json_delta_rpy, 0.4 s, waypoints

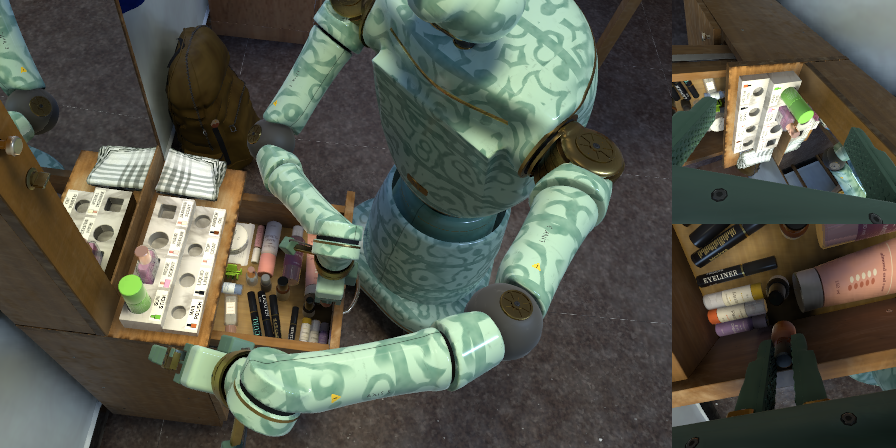R 451 53 112, 1 -1 -100, -73 -68 0, 14. L 740 97 359, 14 -60 -78, 59 -58 56, 110. Base. Camera 801 358 1133, -39 -35 -85, -75 65 8

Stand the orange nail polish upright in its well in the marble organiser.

{"right": {"position": {"x": 39.4, "y": -19.6, "z": 61.0}, "rotation": {"roll": -0.1, "pitch": 0.2, "yaw": -0.5}, "grip": 0.08}, "left": {"position": {"x": 0.2, "y": 0.1, "z": -0.3}}, "base": {"forward": 0.0, "left": 0.1, "turn_left": 0.0}}
